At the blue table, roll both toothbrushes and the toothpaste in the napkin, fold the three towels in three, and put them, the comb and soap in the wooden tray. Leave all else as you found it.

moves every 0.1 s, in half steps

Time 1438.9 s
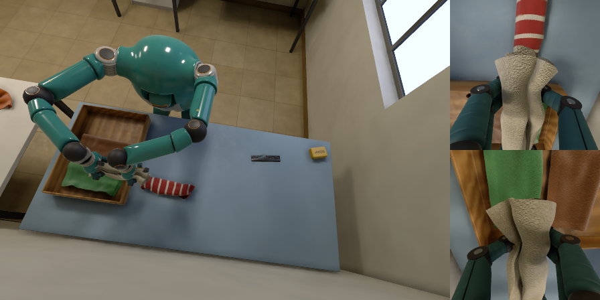C566 R382741322500600500513500599013t500484644i512514645m488513645e333685378 L421742316500600500487500401014t500516644i512484646m488484646e489682349

B500464499
B500465499
B499468500
B499470500
B500471500
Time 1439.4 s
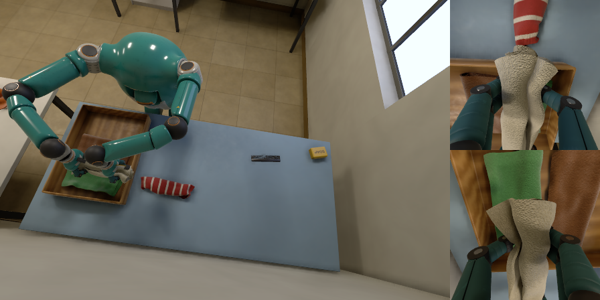C566 R365741325500600500513500599013t500484644i512514645m488513645e315685381 L404742319500600500487500401014t500516644i512484646m488484646e470682351

B500473500
B500475500
B500477500
B500480500
B500483500
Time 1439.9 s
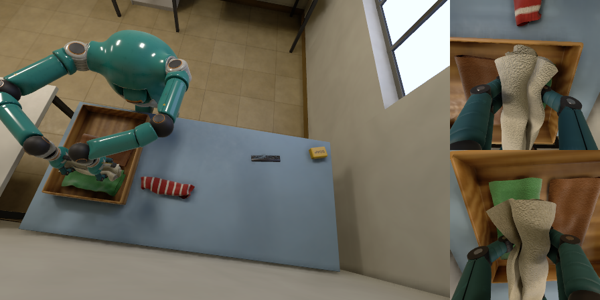C566 R350741327500600500513500599013t500484644i512514645m488513645e301685383 L389742321500600500487500401014t500516644i512484646m488484646e457682353

B500486500
B500489500
B500491500
B500494500
hold
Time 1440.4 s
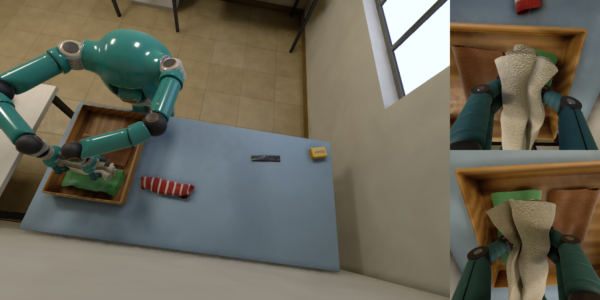C566 R344741327500600500513500599013t500484644i512514645m488513645e296685384 L383742321500600500487500401014t500516644i512484646m488484646e451682354

hold
hold
hold
hold
hold
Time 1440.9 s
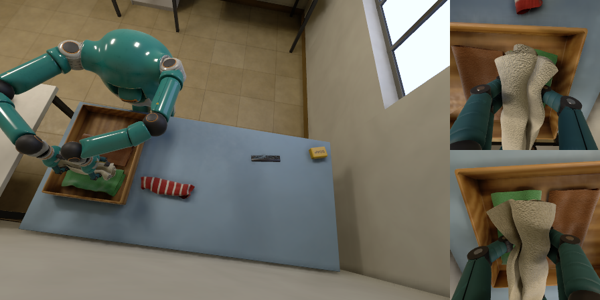C566 R344741327500600500513500599013t500484644i512514645m488513645e296685384 L384742321500600500487500401014t500516644i512484646m488484646e451682354

hold
R493522487 L493522487
R487544475 L487542475
R484554472 L484552472
R488548477497498499500 L487548475
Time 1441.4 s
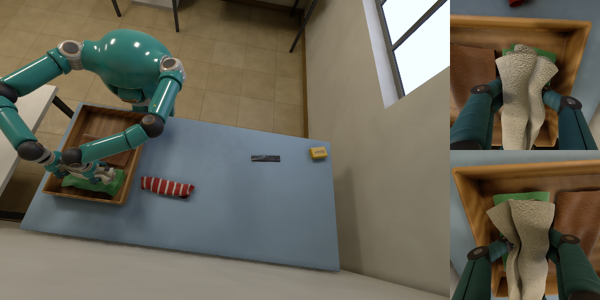C566 R342748323500600501513499599013t500484644i512514645m488513645e297689382 L381750317500600500487500401014t500516644i512484646m488484646e446687354

R493540487 L492540484
R497530492 L497530492
R499524496 L499526496
R499524498 L501524496
R499522498 L501520497
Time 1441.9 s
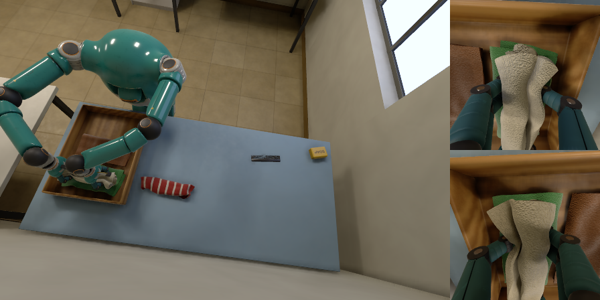C566 R341757321500600500512500599013t500484644i512514645m488513644e297694381 L380759315500600500487500401014t500516644i512484646m488484646e443692354

R499520498 L499518498
R499516498 L499516498
R499514498 L499516498
R499512498 L499512498
R498510501 L500510500
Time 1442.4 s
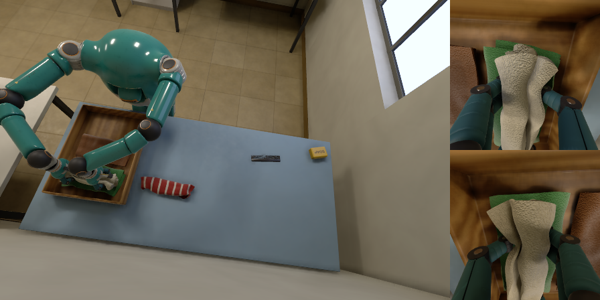C566 R341762320500600500512500599013t500484644i512514645m488513644e298696381 L380763314500600500487500401014t500516644i512484646m488484646e443695354

R498506501 L500506500
hold
L500500500500498500500
hold
hold
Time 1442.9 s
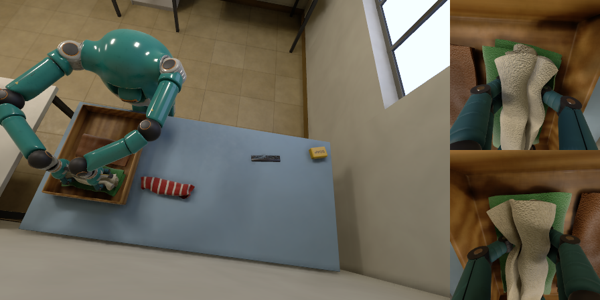C566 R341763320500600500512500599013t500484644i512514645m488513644e298697381 L380764314500600500488500401014t500516644i512484646m488484646e443695354

hold
hold
hold
L502498499
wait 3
Rt500505498i500497499m500498499 Lt500493498i500506498m500507498
Rt500492501i500510502m500511502 Lt500507501i500493500m500493500
R500498500t500477502i500524502m500525502 Lt500522502i500478501m500478501
Rt500473502i500527502m500529502 Lt500526501i500474500m500474500
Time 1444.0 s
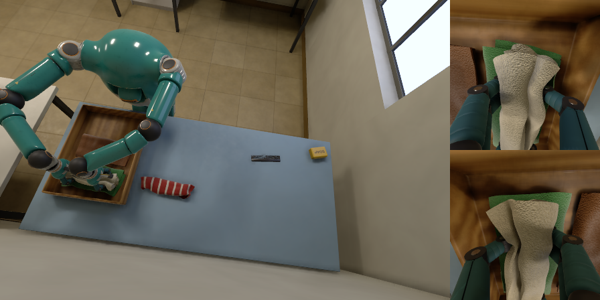C566 R341763320500600500512500599031t500475645i512524647m488523646e298696381 L380764314500600500488500401030t500524645i512477647m488477647e443695354

Rt500477500i500523500 Lt500524499i500477499m500476499
Rt500489500i500511500 Lt500512499i500489499m500489499
Ri500504499 Lt500503500
Lm500501500
Rt500501500
Li500501500
L500498500
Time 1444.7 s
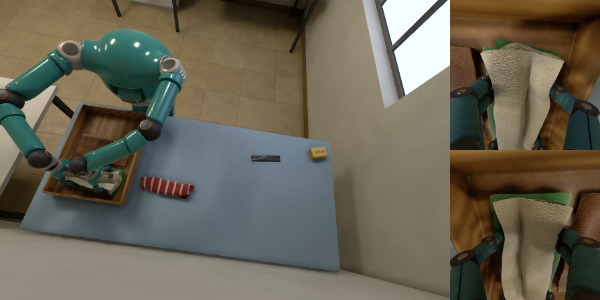C566 R341762320500600500512500599073t500455646i512544646m488544647e298696381 L380764314500600500488500401070t500544646i512456646m488457646e443695354

hold
R500498500
hold
R500498500 L500498500
hold
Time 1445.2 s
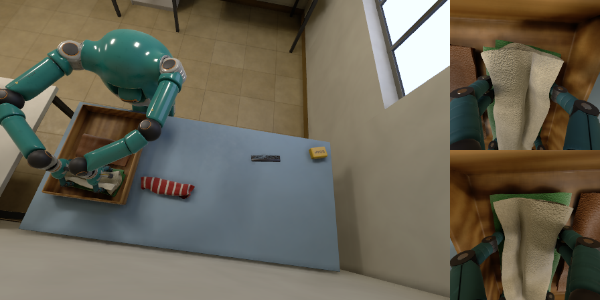C566 R341762320500600500512500599072t500455646i512544646m488544647e298696381 L380763314500600500488500401070t500544646i512457646m488457646e443695354

R500498500
Re502492499
L500498500
R500498500
hold
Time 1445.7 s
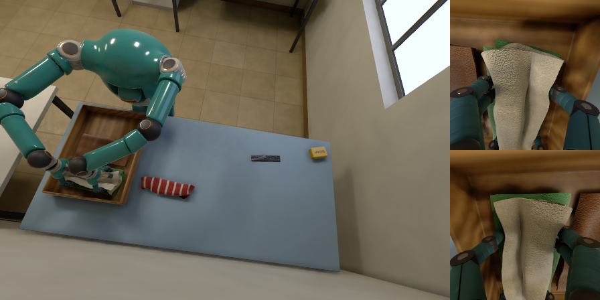C566 R341762320500600500512500599072t500455646i512544646m488544647e298695381 L380763314500600500488500401070t500544646i512457646m488457646e443694354

hold
L500498500
R500498500
L500498500
R500498500
Rt500491500i500508500m500509500 L500498500t500508500i500492500m500492500
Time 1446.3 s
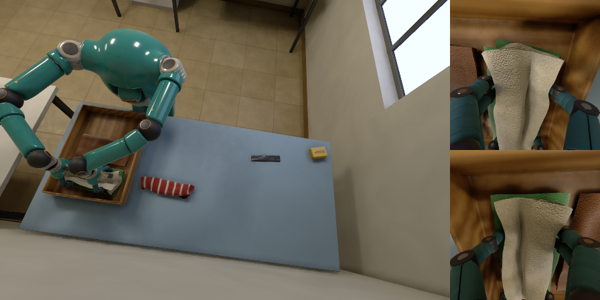C566 R341761320500600499512500599073t500455646i512544646m488544647e298695381 L380763314500600500488500401070t500544646i512457646m488457646e443694354

R500498500t500483500i500517500m500517500 Lt500517500i500483500m500483500
Rt500476500i500521501m500524500 L500498500t500524500i500476500m500476500
Ri500520500 Lt500522500i500478500m500478500
Rt500490500i500513499m500512499 Lt500513500
Rt500493499 Lt500506499
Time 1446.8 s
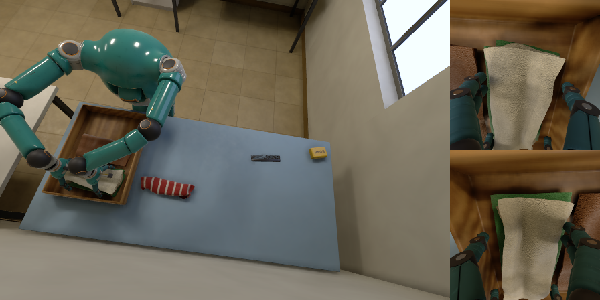C566 R341761320500600499512500599124t500430646i512570647m488570647e298695381 L380762314500600500488500401126t500572646i512429647m488428647e443694354

hold
Rt500498500i500501500
Rm500501500
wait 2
R500498500 L500498500
hold
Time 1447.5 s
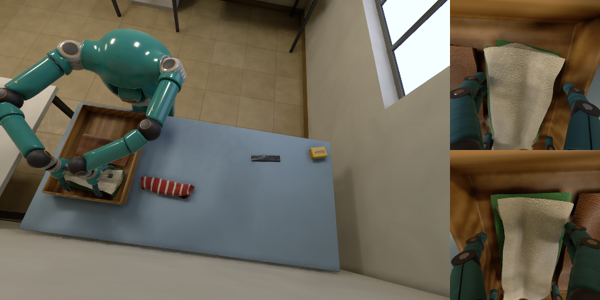C566 R341761320500600500512500599126t500427646i512572646m488572647e298695381 L380762314500600500488500401126t500573645i512428647m488428647e443694354

R500496500 L500498500
L500498500
R500498500
R500498500 L500498500
L500498500
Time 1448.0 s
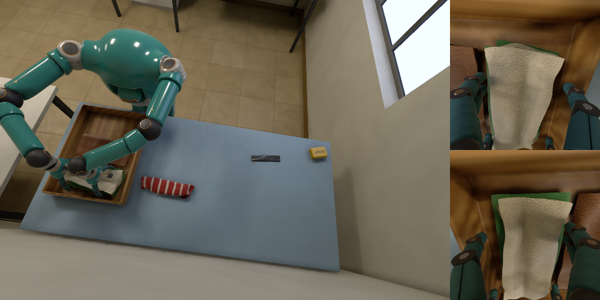C566 R341760320500600500512500599126t500427646i512572646m488572647e298695381 L380762314500600500488500401126t500573645i512428647m488428647e443694354

R500498500 L500498500
R500498500 L500498500
L500496500
R500498500
hold
